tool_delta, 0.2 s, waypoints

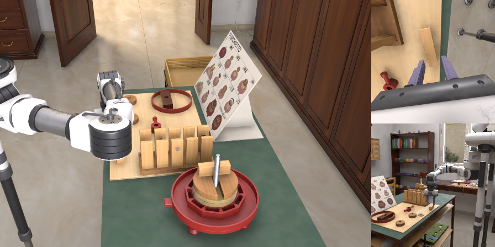R -227 796 1072, 0 100 0, -94 0 -35, 40. Base. Camera 858, 1 56 83, 100 -2 0

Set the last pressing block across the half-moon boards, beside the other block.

R500498516500500500500
